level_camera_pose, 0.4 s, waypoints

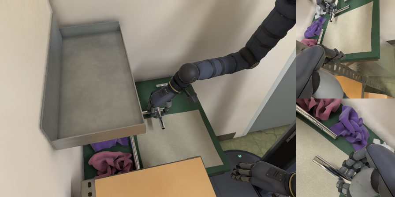R 45 749 546, 0 100 0, -97 0 -23, 13, tips 16 34 123, 21 62 125, 4 62 124, -13 61 121, -28 60 109. L 319 675 235, 0 100 0, 69 0 -73, 96, tips 15 12 123, 21 -106 124, 4 -106 125, -13 -107 122, -28 -104 102. Camera 818, 0 76 64, 100 1 0
R511687387500600500403500477013t500500500i500500500m500500500r500500500l500500500 L580669309500600500569500427096t500500500i500500500m500500500r500500500l500500500

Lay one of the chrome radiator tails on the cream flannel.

R523688367500600500403500477000t499510497i500493498m500497499r501498499l500501500
